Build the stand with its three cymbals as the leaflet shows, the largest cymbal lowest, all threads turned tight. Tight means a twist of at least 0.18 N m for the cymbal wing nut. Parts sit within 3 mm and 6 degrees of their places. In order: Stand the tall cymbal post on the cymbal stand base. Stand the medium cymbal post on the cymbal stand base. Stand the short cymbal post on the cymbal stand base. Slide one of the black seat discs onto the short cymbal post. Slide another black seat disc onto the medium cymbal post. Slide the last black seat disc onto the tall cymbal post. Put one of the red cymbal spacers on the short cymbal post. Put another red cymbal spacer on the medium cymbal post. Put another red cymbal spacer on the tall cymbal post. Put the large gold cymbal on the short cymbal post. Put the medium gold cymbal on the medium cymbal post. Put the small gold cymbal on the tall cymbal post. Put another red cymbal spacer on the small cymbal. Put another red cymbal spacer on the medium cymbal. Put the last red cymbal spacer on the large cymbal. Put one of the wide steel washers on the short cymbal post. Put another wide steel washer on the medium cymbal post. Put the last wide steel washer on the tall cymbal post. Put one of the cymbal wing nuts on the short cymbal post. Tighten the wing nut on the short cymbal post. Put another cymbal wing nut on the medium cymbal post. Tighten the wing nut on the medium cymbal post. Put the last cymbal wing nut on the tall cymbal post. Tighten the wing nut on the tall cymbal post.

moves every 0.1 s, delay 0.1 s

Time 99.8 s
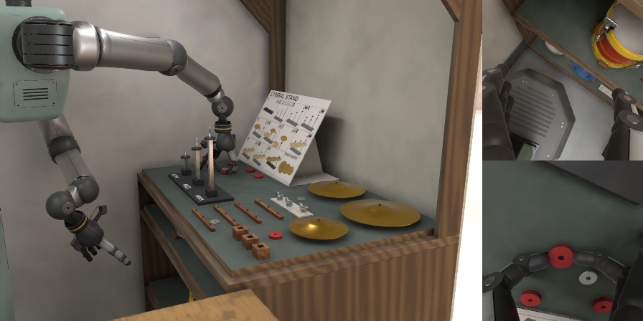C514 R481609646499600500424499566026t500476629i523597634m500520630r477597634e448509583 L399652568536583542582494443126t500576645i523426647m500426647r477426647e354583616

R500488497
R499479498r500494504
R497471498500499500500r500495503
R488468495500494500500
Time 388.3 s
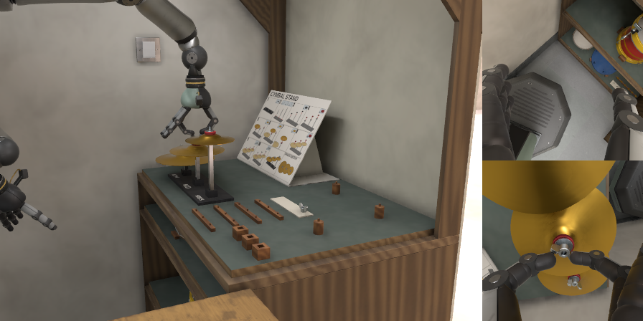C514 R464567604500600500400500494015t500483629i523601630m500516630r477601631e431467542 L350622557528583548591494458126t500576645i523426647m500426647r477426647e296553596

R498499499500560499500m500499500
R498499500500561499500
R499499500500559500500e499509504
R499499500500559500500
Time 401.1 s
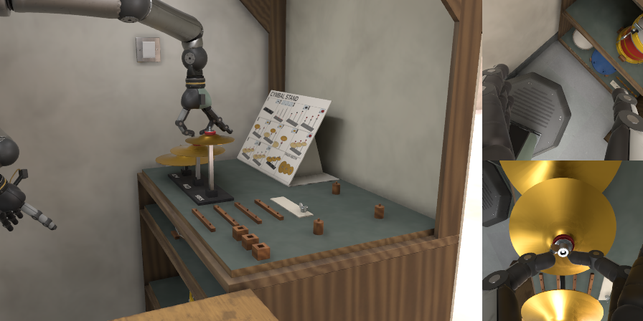C514 R464567604500600500585500552015t500483629i523602630m500515631r477601631e432473541 L350622557528583548590494458126t500576645i523426647m500426647r477426647e296553596

R498492500500447501500e498482505
R498492500500441501500m500501500e499484505
R498494500500441501500e499489504
R499496500500441500500
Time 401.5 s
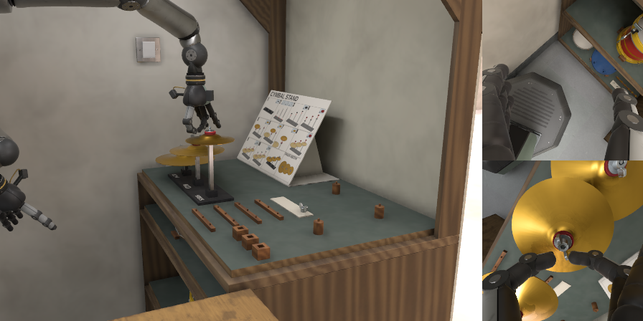C514 R464564604500600500519500598014t500483629i523602630m500515631r477601631e431466542 L350622557528583548591494458126t500576645i523426647m500426647r477426647e296553596

R499498500500442500500
R498498500500442500500
R498499500500440500500
R498499500500440501500e495486508
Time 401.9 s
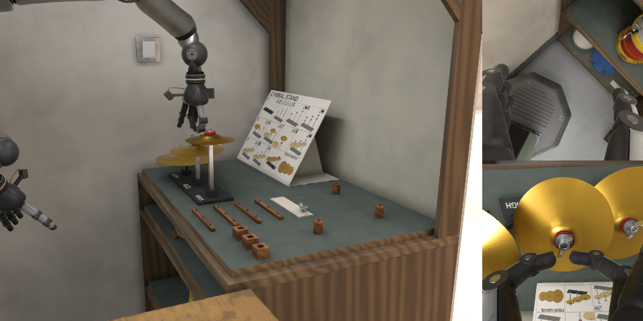C514 R464564604500600500437500577015t500483629i523602630m500516631r477601631e431462543 L350622557528583548590494458126t500576645i523426647m500426647r477426647e296554596

R498499500500440501500
R499498500500441500500e497495505
R498499499500442500500e500504501
R499499499500444500500e500503501
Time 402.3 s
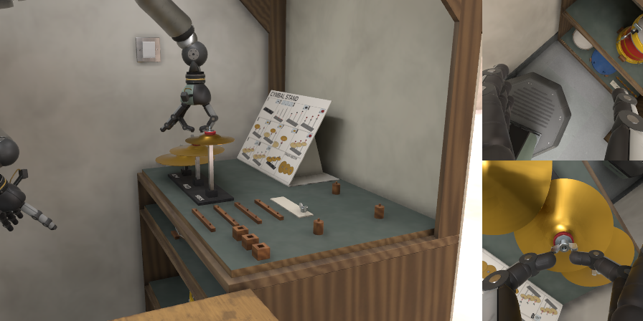C514 R463564604500600500400500500015t500483629i523602630m500516631r477601631e430458544 L350622557528583548590494458126t500576645i523426647m500426647r477426647e296553596

R499500499500445500500e499500502
R498503500500448500500e500507502
R498506501500461500500e501514502
R498507500500496500500e502516500
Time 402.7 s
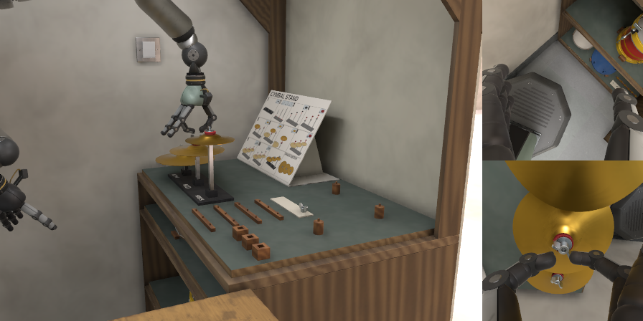C514 R464566604500600500426500433015t500483629i523602630m500516631r477601631e430461544 L350622557528583548590494458126t500576645i523426647m500426647r477426647e296553596

R499504500500530500500
R498501499500550499500
R498499499500558499500
R498499499500559500500
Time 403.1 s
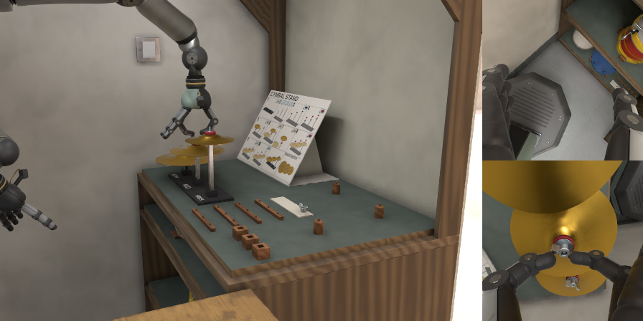C514 R464567604500600500401500489015t500483629i523602630m500516631r477601631e431467542 L350622557528583548590494458126t500576645i523426647m500426647r477426647e296553596

R498499499500561500500
R498499500500560499500
R499499500500560499500
R499499500500559500500m500499500e498509503
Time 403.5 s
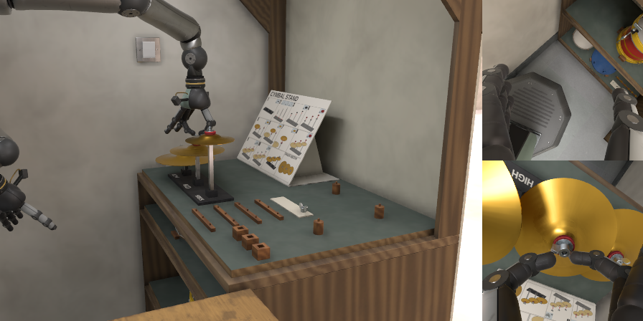C514 R464567604500600500430500572015t500483629i523602630m500516631r477601631e432473541 L350622557528583548590494458126t500576645i523426647m500426647r477426647e296553596

R498499500500559500500t500500499
R498499500500559499500e499505502
R498499500500558499500t500500499
R499499499500557499500e499502503
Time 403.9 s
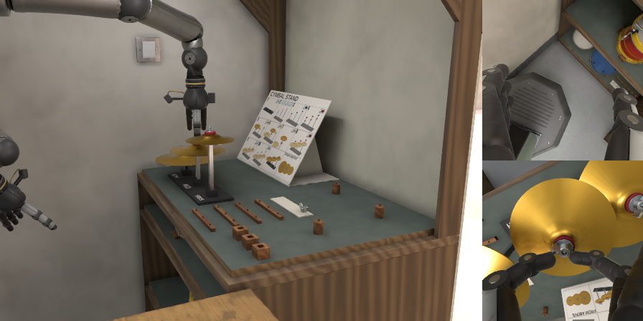C514 R464567604500600500510500599016t500482629i523602630m500516631r477601631e432475541 L350622557528583548590494458126t500576645i523426647m500426647r477426647e296553596

R498499499500557500500m500499499e498498503
R498498500500557500500
R498499500500556499500e499502504
R498499500500538499500
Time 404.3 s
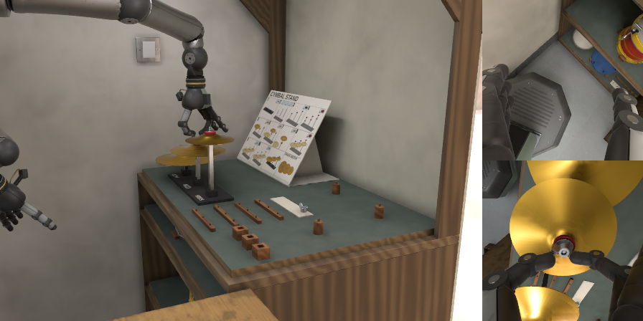C514 R464567604500600500581500558016t500482629i523602630m500516630r477601631e432475541 L350622557528583548590494458126t500576645i523426647m500426647r477426647e296553596

R498498500500516500500
hold
Rt500501500
R499498500500498499500m500498499e498495502
